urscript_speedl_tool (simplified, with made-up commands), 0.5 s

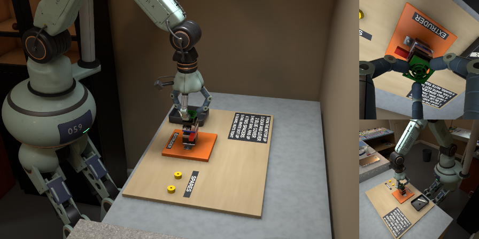R 14 585 1061, 3 100 0, 26 -1 96, 39, tips 0 -25 133, 26 11 133, -26 11 133. Base. Camera 717, -1 49 87, 100 3 0

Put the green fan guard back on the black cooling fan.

speedl(in_tool([0.001, 0.000, 0.002, 0.00, 0.00, 0.00]), a=5)
rq_move(212)
set_thumb([0.000, 0.000, 0.000])
set_index([0.000, 0.000, 0.000])
set_middle([0.002, 0.003, -0.001])
set_base([0.000, 0.000, 0.000])
